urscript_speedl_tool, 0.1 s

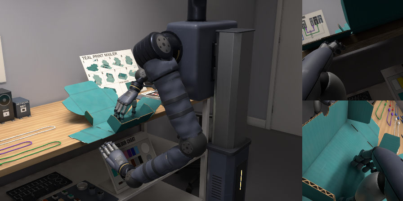R -122 541 1563, -11 99 8, -61 -1 -79, 69, tips 15 6 124, 21 89 125, 4 89 125, -12 90 121, -27 91 108. L -159 666 1340, -27 56 79, 49 78 -38, 96, tips 15 36 106, 21 -130 107, 4 -130 108, -13 -131 104, -31 -125 83. Base. Camera 1418, 0 28 96, 100 1 0

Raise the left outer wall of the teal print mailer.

speedl(in_tool([0.000, 0.000, 0.000, 0.00, 0.00, 0.00]), a=5) # right
rq_move(112) # right
set_thumb([-0.005, -0.010, -0.003]) # right
set_index([0.000, 0.000, 0.000]) # right
set_middle([0.000, 0.000, 0.000]) # right
set_ring([0.000, 0.000, 0.000]) # right
set_little([0.000, 0.000, 0.000]) # right
speedl(in_tool([-0.010, -0.035, 0.017, 0.00, 0.00, 0.00]), a=5) # left
rq_move(0) # left
set_thumb([0.000, 0.000, 0.000]) # left
set_index([0.000, 0.000, 0.000]) # left
set_middle([0.000, 0.000, 0.000]) # left
set_ring([0.000, 0.000, 0.000]) # left
set_little([0.000, 0.000, 0.000]) # left
set_base([0.000, 0.000, 0.00])
